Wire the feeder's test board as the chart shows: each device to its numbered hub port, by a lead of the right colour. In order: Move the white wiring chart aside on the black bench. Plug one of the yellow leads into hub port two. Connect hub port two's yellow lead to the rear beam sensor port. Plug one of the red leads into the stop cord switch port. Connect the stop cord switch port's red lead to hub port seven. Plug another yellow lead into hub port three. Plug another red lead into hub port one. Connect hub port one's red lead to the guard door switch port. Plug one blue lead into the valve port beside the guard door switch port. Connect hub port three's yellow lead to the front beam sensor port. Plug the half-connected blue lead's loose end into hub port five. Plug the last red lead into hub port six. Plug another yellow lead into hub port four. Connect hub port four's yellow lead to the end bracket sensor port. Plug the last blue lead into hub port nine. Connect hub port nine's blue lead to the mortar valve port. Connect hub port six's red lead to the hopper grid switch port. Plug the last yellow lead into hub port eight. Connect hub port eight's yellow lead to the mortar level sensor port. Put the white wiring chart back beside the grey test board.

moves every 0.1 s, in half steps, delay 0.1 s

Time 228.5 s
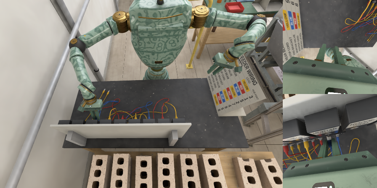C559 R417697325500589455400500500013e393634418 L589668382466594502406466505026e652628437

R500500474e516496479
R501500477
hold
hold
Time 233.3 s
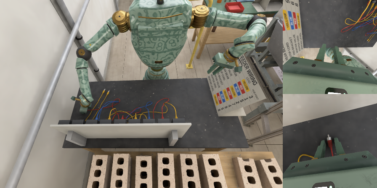C559 R367742361449586499498500600029e396650419 L589668382466594502406466505026e652628437

R500506500499500497471
hold
hold
R499506497500500500500
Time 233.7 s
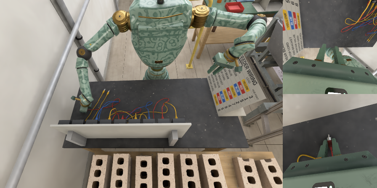C559 R367742362450587499498500600015e396650419 L589668382466594502406466505026e652628437

hold
hold
hold
R500494496
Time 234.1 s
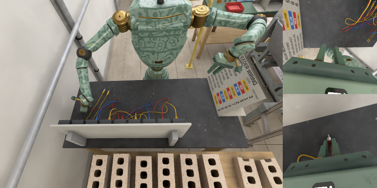C559 R367742361450586499498500600013e396650419 L589668382466594502406466505026e652628437

R500480496e490482502
R496456498498498499500e481468514
R495434502500496496500e474460526
R483418499500488489500
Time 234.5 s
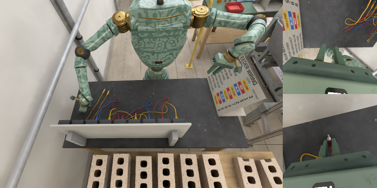C559 R367740360450587498498500600013e394647420 L589668382466594502406466505026e652628437

R476414494503476484500
R486416487503462482500
R505420483503446484500
R538430477502432490500
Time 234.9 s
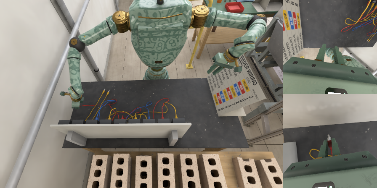C559 R363721359460591492481500598013e387638429 L589668382466594502406466505026e652628437

R564438473502420496500
R576444470502416501500
R580448471502414501500
R582450468497414501500
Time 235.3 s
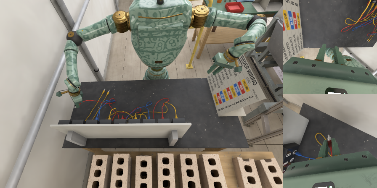C559 R375707354474593476433500574013e384634436 L589668382466594502406466505026e652628437

R579456463492416503500
R573464453484422506500
R561476444481434505500e505496485
R542486438483456504500
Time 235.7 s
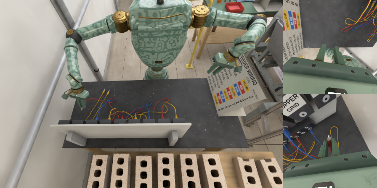C559 R389699347489592463404501529013e383632437 L589668382466594502406466505026e652628437

R523494436490476502500
R510502448496490500500
R503502464
R498500484
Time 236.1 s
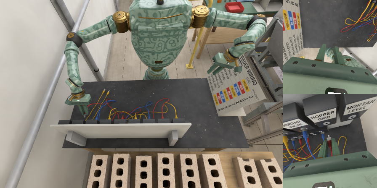C559 R397697333500588453400500500013e386633429 L589668382466594502406466505026e652628437

R500498496
hold
hold
hold
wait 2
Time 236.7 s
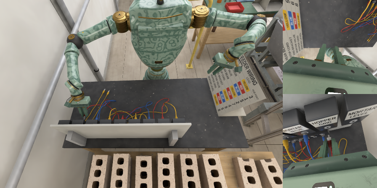C559 R397697331500588452400500500013e387633427 L589668382466594502406466505026e652628437

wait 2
R497500492502500501500
R496500485504500500500
R500500480
R501498478
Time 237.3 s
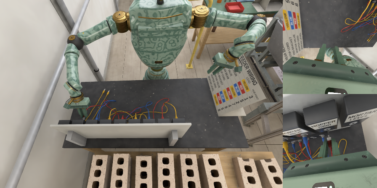C559 R397697329500589454400501500013e388634425 L589668382466594502406466505026e652628437

R501498478
R499498478
R500500476
R500498474
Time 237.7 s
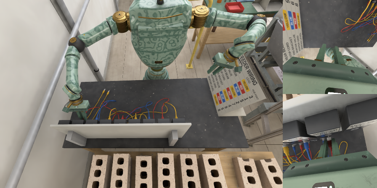C559 R397697324500589455400501500013e391634421 L589668382466594502406466505026e652628437

R499498478
hold
hold
hold
R500500496
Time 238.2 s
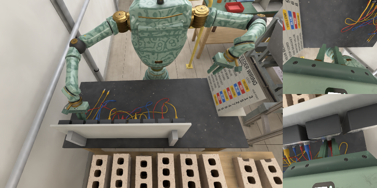C559 R397697322500589455400500500013e393635418 L589668383466594502406466505026e652628437

R500500500496502500513
hold
hold
R501498503500500500500
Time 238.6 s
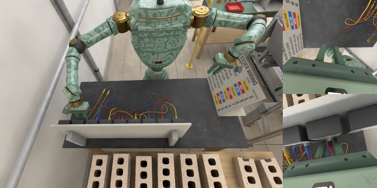C559 R397698322500589454400500501026e392635419 L589668382466594502406466505026e652628437

hold
R499492508
R499484517
R499470537
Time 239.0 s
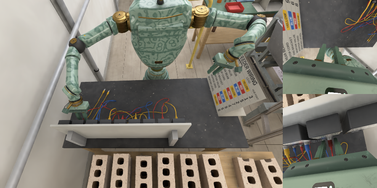C559 R397697323500589454400500501026e392634419 L589668382466594502406466505026e652628437

R502462555
R500456574500496500500
R503458584503488499506
R505466579504470500500
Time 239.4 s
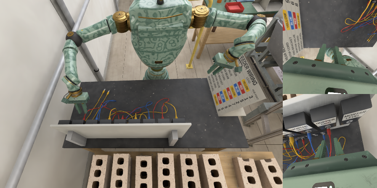C559 R397689336501589454400500499026e386631430 L589668382466594502406466505026e652628437

R509476565508450501500
R513484551511432505500
R517490542513418506500
R518498538510412507500
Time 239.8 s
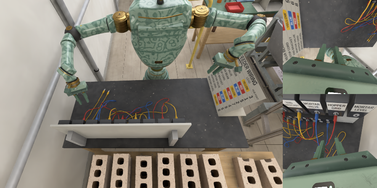C559 R399684348515591462408499462032e382629441 L589668382466594502406466505026e652628437

R518506543507410505500
R517518551503412503500e500500500
R518530560500412500500e498500504
R518540564499412497500
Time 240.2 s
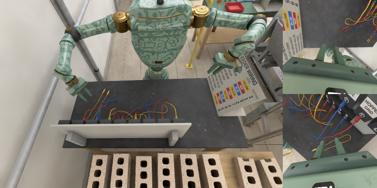C559 R402686358531593481449500414032e382630440 L589668382466594502406466505026e652628437

R518546569498412495500
R518546569500412496500
R518546569501412494500
R518546569502412494500
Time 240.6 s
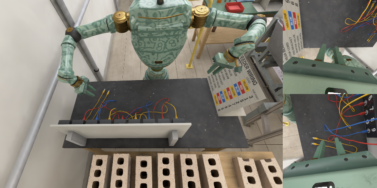C559 R406696372540592504511500401032e382631442 L589668382466594502406466505026e652628437

R518548569502412494500
R518548569503412497500
R516546568505414498500
R515550565509422495500
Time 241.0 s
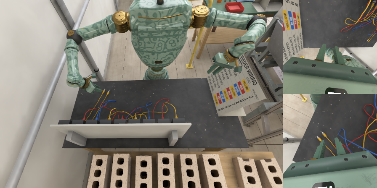C559 R410706387532590531568500427032e383635439 L589668382466594502406466505026e652628437

R515556561512432492500e510518478
R511568550520452489500e517524461
R507574538527474488500e525538452
R504564526526490490500
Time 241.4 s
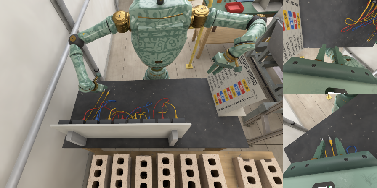C559 R412716398521584550592500461032e385639434 L589668382466594502406466505026e652628437

R502544516521498492500
R500522509511502496500
hold
hold
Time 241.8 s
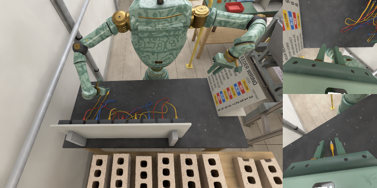C559 R413727402524574563594500465032e389646427 L589668382466594502406466505026e652628437

hold
hold
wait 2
R498514499500502500497
R497530497
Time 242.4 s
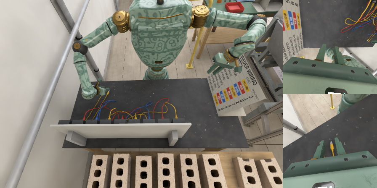C559 R413726402524574563593500464032e389646427 L589668382466594502406466505026e652628437

R497546497500502500500
R497552497499504502500
R496548498
R498540499
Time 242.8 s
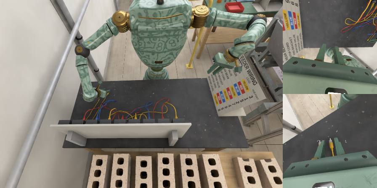C559 R412735401525574563593500462029e392651425 L589668382466594502406466505026e652628437

R500528500
R500518500
R500508500
R500506500498500499471
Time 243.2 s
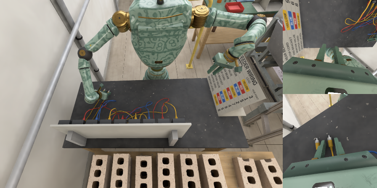C559 R412741401525574562592501462029e395655423 L589668382466594502406466505026e652628437

hold
R505506498499500497500
R505506498
hold
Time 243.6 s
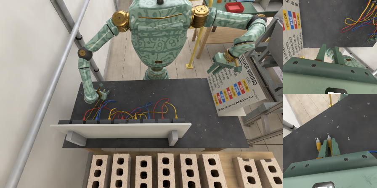C559 R411741401525574562592501462013e395655423 L589668382466594502406466505026e652628437

hold
R505494498
R505480498
R503456499497502501500
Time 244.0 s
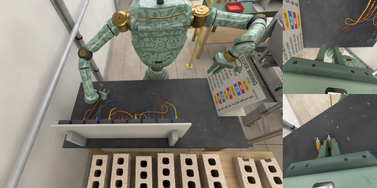C559 R412741401525574562593501462013e395655423 L589668382466594502406466505026e652628437

R502434496495504502500
R503418488487508505500
R505410478478512510500
R509404469472518514500
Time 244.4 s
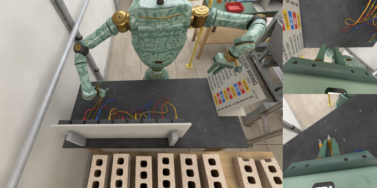C559 R412731400525577559592500460013e389647429 L589668382466594502406466505026e652628437

R510406461471526516500
R510422456477540514500
R509444454485556509500
R509462449494572504500
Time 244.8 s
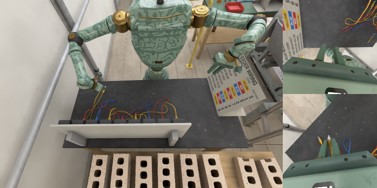C559 R414711392524590535582501443013e383637438 L589668382466594502406466505026e652628437

R509472445500582500500e497488507
R508478447501584498500e497486507
R509478445499586497500
R508478447499584497500
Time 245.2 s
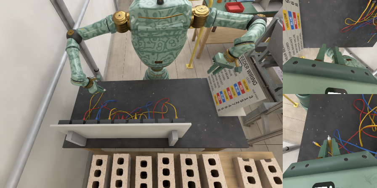C559 R416704380536592516538501408013e382634440 L589668382466594502406466505026e652628437

R508478447499586497500
R506478446499584497500
R506478446501584498500
R508478447501586498500
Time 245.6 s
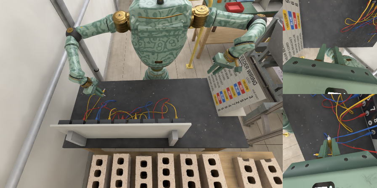C559 R418700369539592491477500403013e381632443 L589668382466594502406466505026e652628437

R510478446499586497500
R510478448499584497500
R510480448499584497500
R508484447499584497500e510496467
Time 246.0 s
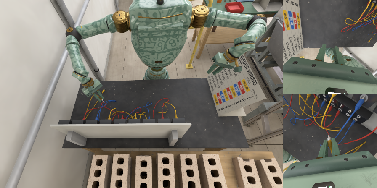C559 R420696357527591470425501434013e382632442 L589668382466594502406466505026e652628437

R509492449496580498500e515498456
R506518457490564498500e513508464
R502548466482546497500e510520476
R499578473473530497500e507532490
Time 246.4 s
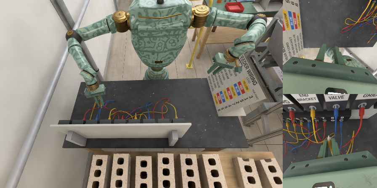C559 R421695347508590457401500483013e384632434 L589668382466594502406466505026e652628437

R498596480468518499500e508542492
R499598478470510498500e511546490
R500586470477506499500
R498568460487502501500
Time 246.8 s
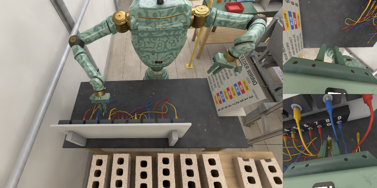C559 R421711342501580441400500498013e386640431 L589668382466594502406466505026e652628437

R497552453
R498534460497502501500
R499522473
R498510488
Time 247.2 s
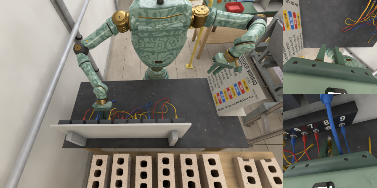C559 R421724332501575434400501500013e391647424 L589668382466594502406466505026e652628437

R497504497
hold
hold
hold
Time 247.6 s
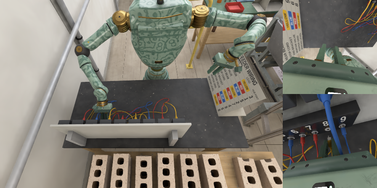C559 R421726330500575433400500501013e393649423 L589668382466594502406466505026e652628437

hold
hold
hold
hold
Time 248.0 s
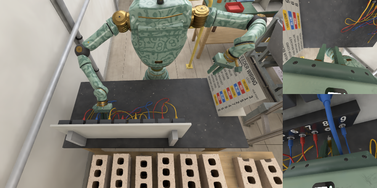C559 R421726330500575433400500501013e393649423 L589668382466594502406466505026e652628437

R499498493
R498498484500498500500
R499498478
R501498478
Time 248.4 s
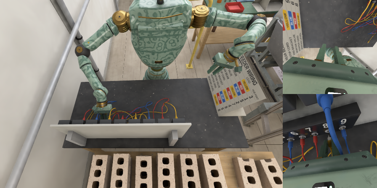C559 R421726328500575433400500500013e393649422 L589668382466594502406466505026e652628437

R501500478
R500498476
R500498474
R501498472
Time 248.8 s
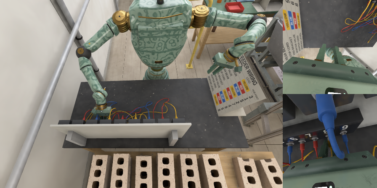C559 R421726324500575434400500500013e396649419 L589668382466594502406466505026e652628437

R500498474500500500500
hold
hold
hold
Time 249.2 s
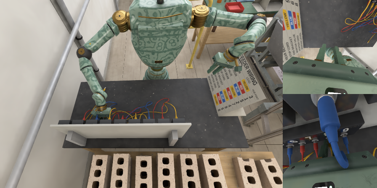C559 R421726322500576435400500500013e397649417 L589667383466594502406466506026e652628437

hold
hold
hold
hold
